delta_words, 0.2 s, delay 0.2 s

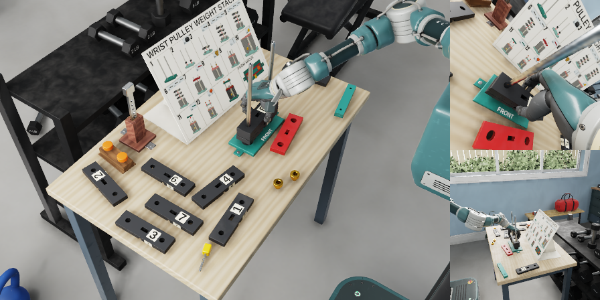R 96 1029 1056, 4 99 10, -83 -2 56, 40, tips 14 20 124, 23 75 125, 6 75 125, -10 43 56, -22 42 51. Base. Camera 1108, 0 75 67, 100 0 0

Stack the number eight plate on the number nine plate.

R down 2 near 1 tipaway 0 close 12t500499500i500501500m500501500r500499500l500500500 B500500500
